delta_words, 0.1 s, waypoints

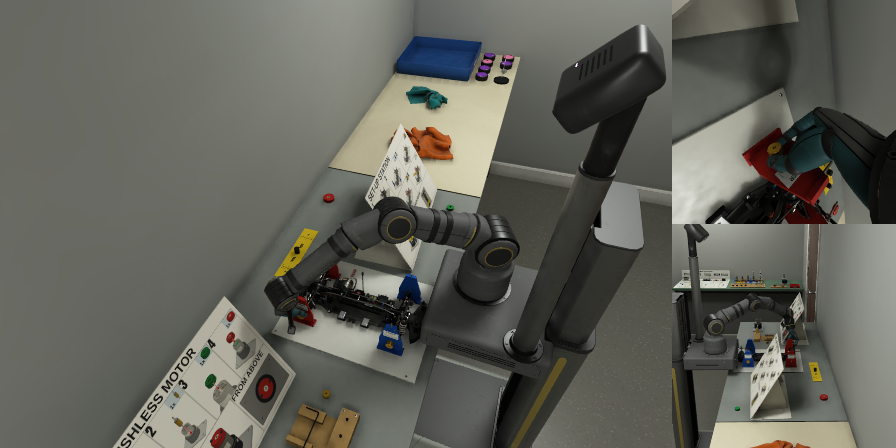R -162 1016 725, 56 78 28, -82 46 35, 8, tips 13 25 105, 13 55 106, 5 37 62. Base. Camera 1066, -4 68 73, 100 6 0

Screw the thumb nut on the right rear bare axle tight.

R right 1 away 1 tipnear 1 tipright 2 close 8t502522491i502482492m500500498 B500500500
